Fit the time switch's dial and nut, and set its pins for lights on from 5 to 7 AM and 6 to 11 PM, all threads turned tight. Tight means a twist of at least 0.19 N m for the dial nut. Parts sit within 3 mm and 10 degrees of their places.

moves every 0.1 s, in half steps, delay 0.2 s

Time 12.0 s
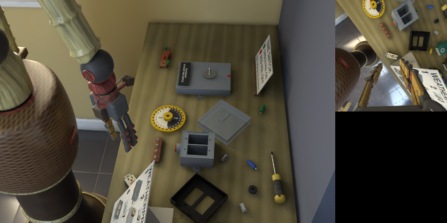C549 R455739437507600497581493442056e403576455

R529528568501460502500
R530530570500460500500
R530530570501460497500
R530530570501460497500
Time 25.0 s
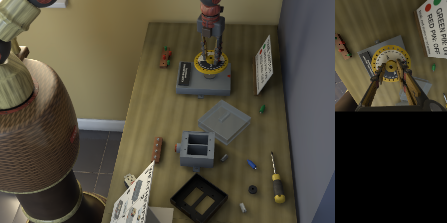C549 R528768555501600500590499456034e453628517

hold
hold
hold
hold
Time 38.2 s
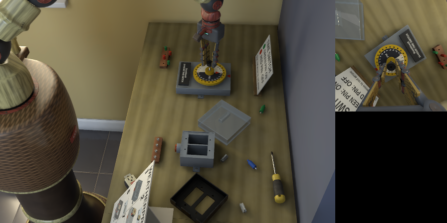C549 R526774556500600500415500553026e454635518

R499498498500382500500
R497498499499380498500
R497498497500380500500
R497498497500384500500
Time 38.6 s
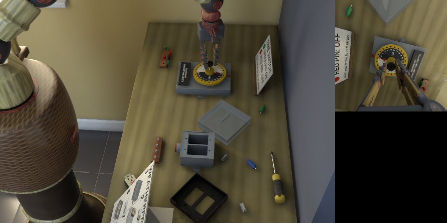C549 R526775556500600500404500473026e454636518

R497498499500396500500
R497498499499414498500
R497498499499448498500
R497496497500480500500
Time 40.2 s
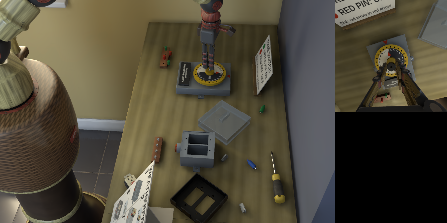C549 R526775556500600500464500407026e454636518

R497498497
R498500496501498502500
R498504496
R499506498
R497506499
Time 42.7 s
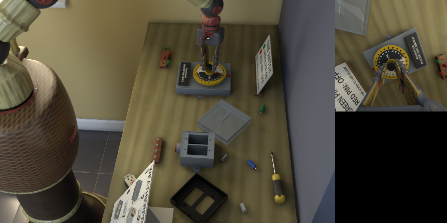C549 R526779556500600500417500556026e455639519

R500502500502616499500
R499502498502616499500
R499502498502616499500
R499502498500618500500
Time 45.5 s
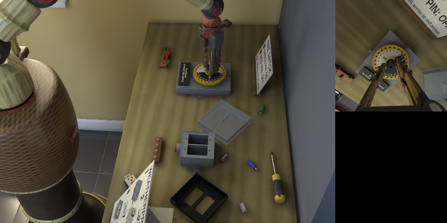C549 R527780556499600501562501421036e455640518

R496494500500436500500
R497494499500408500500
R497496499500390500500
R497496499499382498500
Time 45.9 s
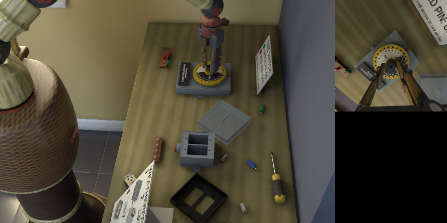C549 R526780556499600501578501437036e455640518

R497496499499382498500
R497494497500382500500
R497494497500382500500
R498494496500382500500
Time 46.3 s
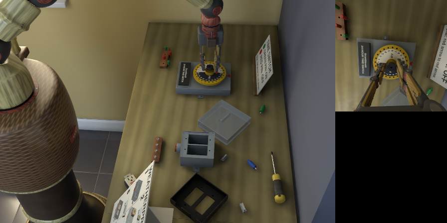C549 R526780556500600500599500512036e455640519

R497496497500382500500
R497496499500382500500
R497494499500382500500
R499494498500382500500
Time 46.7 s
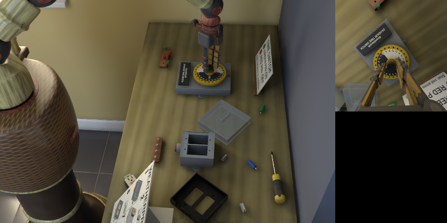C549 R526779556500600500558500581036e455640518

R498494496500382500500
R497496497500382500500
R497494499500382500500
R497496499500382500500
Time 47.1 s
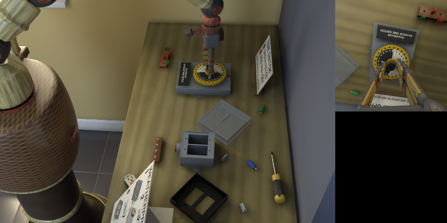C549 R526779556499600500479500598036e455640518

R497496499500382500500
R497496499502382499500
R497494499502382499500
R498494496499382498500
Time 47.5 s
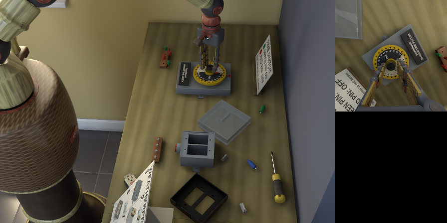C549 R526779556499600500414499551036e455640518

R497494497499382498500
R497494499500382500500
R497496499500382500500
R497496497500382500500
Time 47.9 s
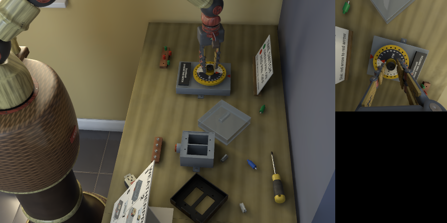C549 R526779556500600500404500471036e455640518

R497496497502396499481
R497494499502418499500
R497496497500446500500
Re510508507
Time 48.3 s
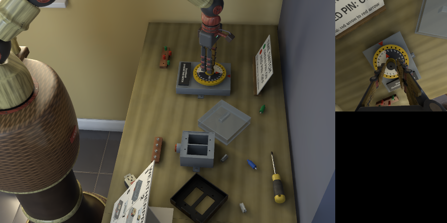C549 R526779556499600500454500411036e455640518

hold
R497496499500502500500
R498496496500516500500
R498496496500536500500
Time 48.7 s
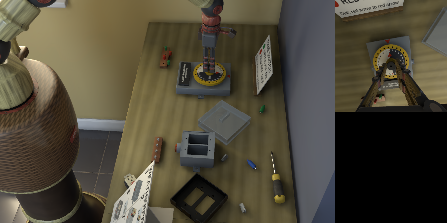C549 R526779556499600500477500403027e455639518

R498496496500564500500
R497496497500592500500
R497496497500610500500
R497496497500616500500
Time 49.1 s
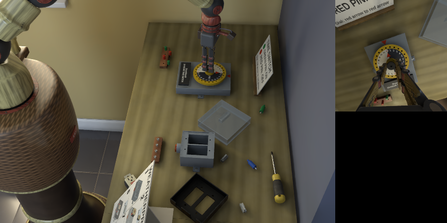C549 R526779556499600500454500411026e455639518

R497496497500616500500
R496496495500616500500
R496496495500616500500
R496496495500616500500
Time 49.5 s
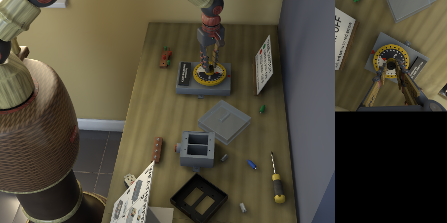C549 R526779556499600501405500469026e455639518

R494496496500616500500
R494496496500616500500
R494496496500618500500
R494496496500618500500
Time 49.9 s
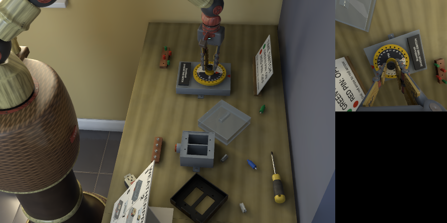C549 R527779556500600501412499547026e455639518

R494496496501616502500
R492496497501616502500
R493496499501616502500
R493496499501616502500
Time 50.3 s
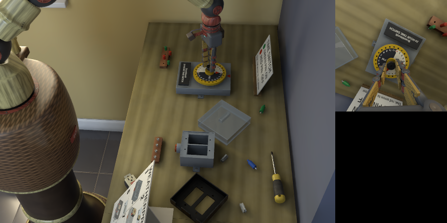C549 R527779556500600501474499596026e455639518

R493496499501616502500
R493496499501618502500
R494496501500618500500
R494496501502616499500
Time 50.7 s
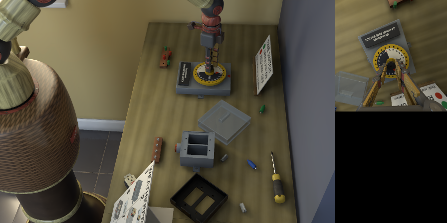C549 R527779556500600500552500586026e455639518

R496496500503616501500
R496496500503616501500
R496496500502616499500
R496496502500616500500
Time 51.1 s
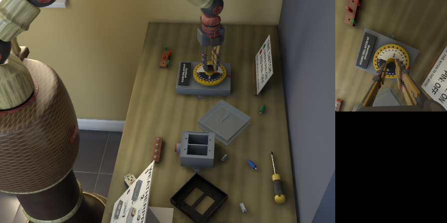C549 R526779556499600500598501521026e455640518

R496496502500604500500
R498496501502584499500
R497496499502560499510
R497496499502540499500
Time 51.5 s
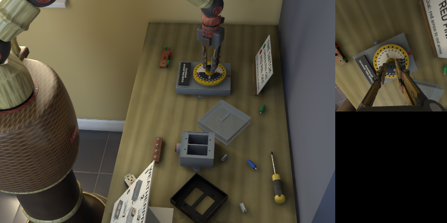C549 R526779556499600500584501446026e455640518

R497496499500524500500
hold
hold
hold
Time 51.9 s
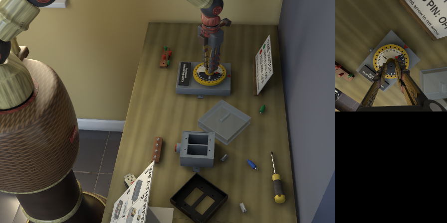C549 R526779556499600500562501422028e455640518

hold
hold
hold
R497496499500476500500
R497496499500450500500
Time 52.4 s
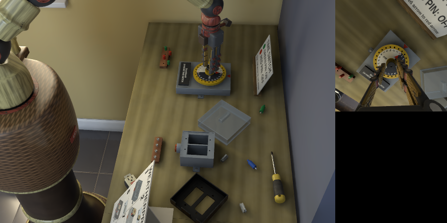C549 R526779556499600500562501421036e455640518

R497496499502420499500
R497496499502398499500
R497496497500384500500
R497496497499382498500
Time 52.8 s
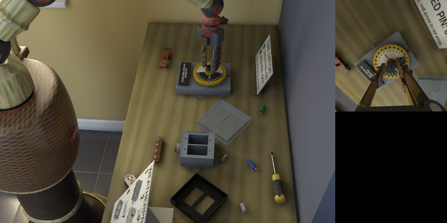C549 R526779556499600500583501444036e455640518

R497496497499382498500
R497496499500382500500
R497496499500382500500
R499496498500382500500
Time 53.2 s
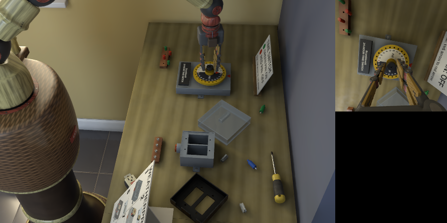C549 R526779556500600500598500522036e455640518

R498496496500382500500
R497496497500382500500
R497496497500382500500
R497494499500382500500
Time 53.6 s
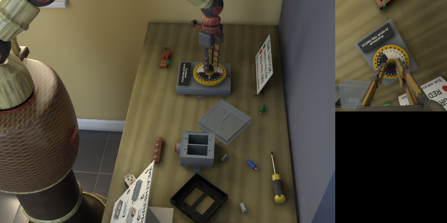C549 R526779556499600500550500587036e455640518

R497496499500382500500
R497496499499382498500
R497496497499382498500
R497494497500382500500
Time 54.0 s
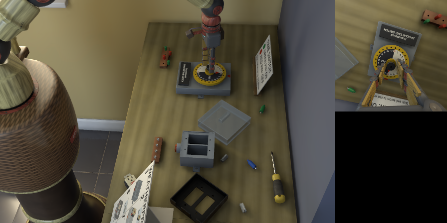C549 R526779556499600500470499595036e455640518

R497496497500382500500
R499496498500382500500
R497496499500382500500
R497496499500382500500
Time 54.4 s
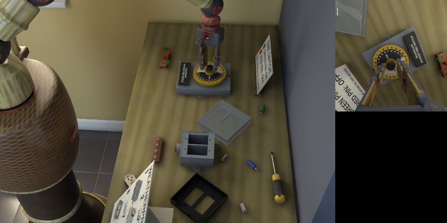C549 R526779556499600500409499542036e455640518

R497496497502382499500
R497496499502382499500
R497494497500382500500
R497496499499386498481
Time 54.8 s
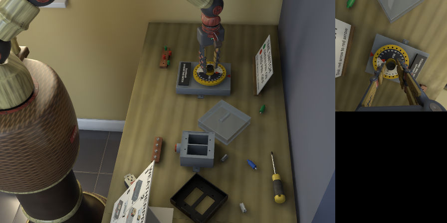C549 R526779556499600500408499461036e455640518

R497496499499406498500
R497496499500430500500
R497496497500462500500
hold
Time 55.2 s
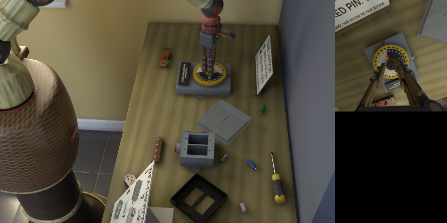C549 R526779556500600500461500408036e454640518

R497496497
R497494497500508500500
R497494497500526500500
R497494497500548500500
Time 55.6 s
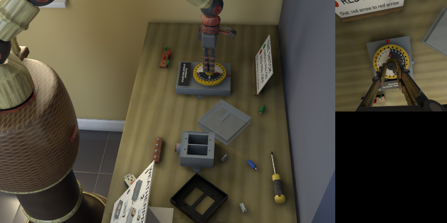C549 R526779556500600500477500403026e454640518

R497494497500578500500
R497496497500602500500
R497496497500614500500
R497496497500616500500
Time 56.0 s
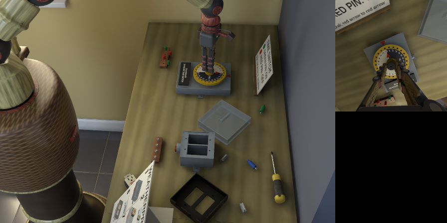C549 R526779556500600500447500415026e454640518

R496496495500616500500
R496496495500616500500
R496496495502616499500
R494496496502616499500
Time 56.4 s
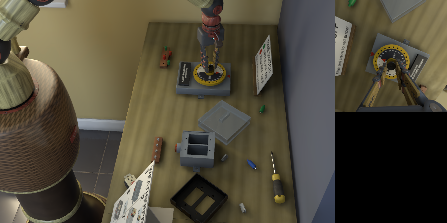C549 R526779556500600500402500479026e454640518

R494496496500616500500
R494496496500616500500
R494496496501616502500
R495496498501616502500
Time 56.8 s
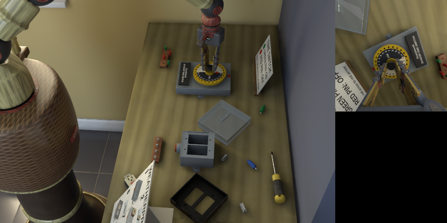C549 R527779556500600501417500556026e454640518

R493496499501616502500
R493496499501616502500
R493496499501616502500
R493496499503616501500
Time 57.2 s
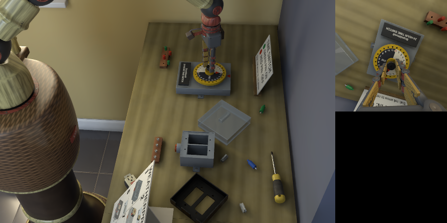C549 R527779556500600500484500599026e454640518

R493496499503616501500
R494496501503616501500
R496496500503616501500
R496496500503616501500
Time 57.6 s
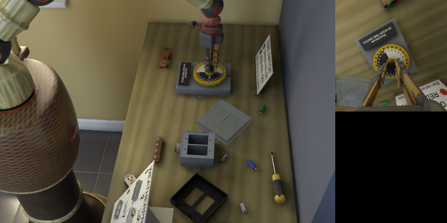C549 R527779556500600500560500580026e454640518

R496496500502616499500
R496496500502616499500
R496496502502616499500
R496496502502614499500
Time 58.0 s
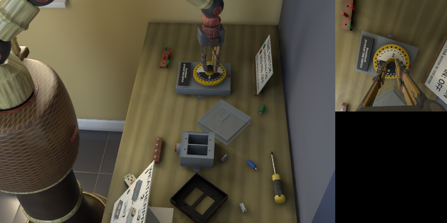C549 R526779556499600500599501512026e454641518

R496496502502594499500
R497496499500570500510
R497496499500548500500
R497496499502532499500
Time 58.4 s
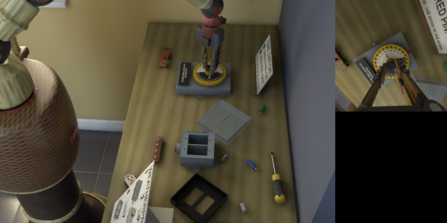C549 R526779556499600500580501440026e454641518

R497496499502518499500
hold
hold
hold
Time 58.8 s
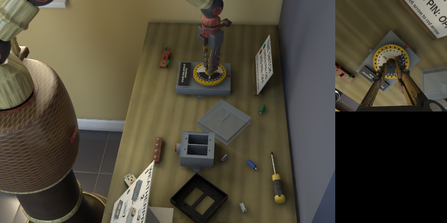C549 R526779556499600500562501422027e454641518

hold
hold
hold
R497496499500476500500
R497496499500450500500
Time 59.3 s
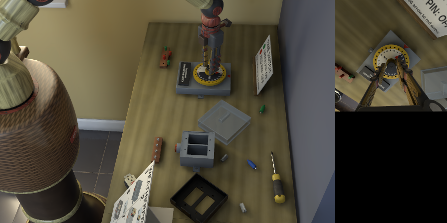C549 R526779556499600501562501421036e454641518

R499496498499418498500
R498494496499398498500
R497494497500386500500
R497494499500382500500
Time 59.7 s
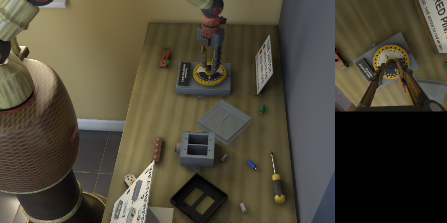C549 R526779556500600500588500453036e454641518

R497496499500382500500
R497496499500382500500
R497496497500382500500
R497496497500382500500
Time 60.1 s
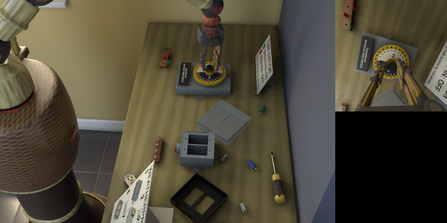C549 R526779556500600500595500532036e454641518

R497496497500382500500
R497496497500382500500
R497496497500382500500
R497496499500382500500
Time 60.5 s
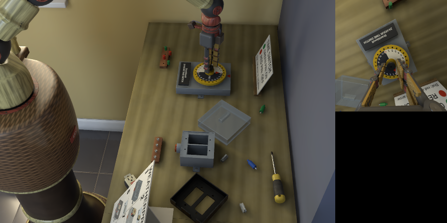C549 R526779556499600500540500591036e454641518

R497496499500382500500
R497496499500382500500
R497496497502382499500
R497496497502382499500
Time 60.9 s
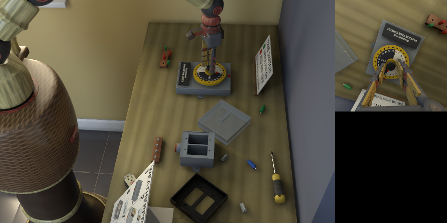C549 R526779556499600500460500592036e454641518

R498496496499382498500
R499496498499382498500
R497496499500382500500
R497496499500382500500
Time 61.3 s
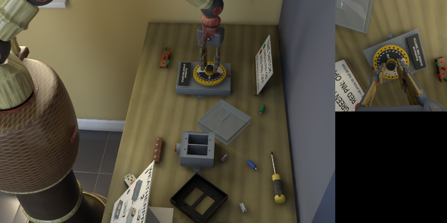C549 R526779556500600500405500532036e454641518

R497496497500382500500
R497496497500382500500
R497496497500382500500
R497496499501386497481
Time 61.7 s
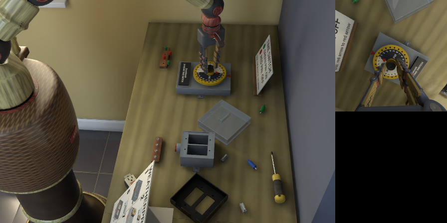C549 R526779556499600500412499452036e454641518

R497496499502404499500
R497494499500430500500
R497496497500462500500
hold
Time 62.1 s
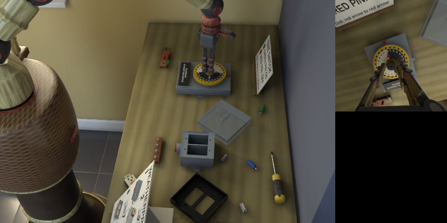C549 R526779556499600501467500406036e454641518

R497496497500502500500
R497494497500508500500
R497494497500526500500
R497494497500548500500
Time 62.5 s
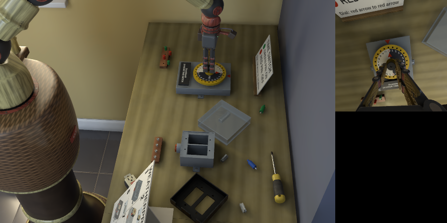C549 R526780556499600500476500403026e454641518

R497494497500578500500
R497494497500600500500
R497494497500612500500
R497494497500616500500
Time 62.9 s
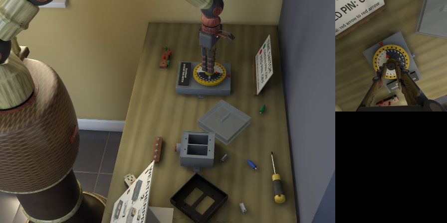C549 R526780556499600501440500420026e454641518

R497494497500616500500
R497494497500616500500
R497494497500616500500
R497494497500616500500
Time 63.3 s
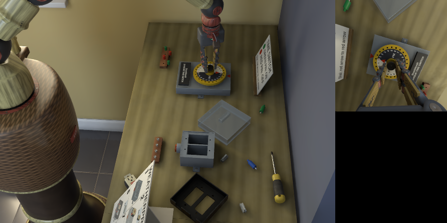C549 R526780556500600501401500488026e454641518

R497494497500616500500
R495494498501616502500
R495494498501616502500
R495494498501616502500
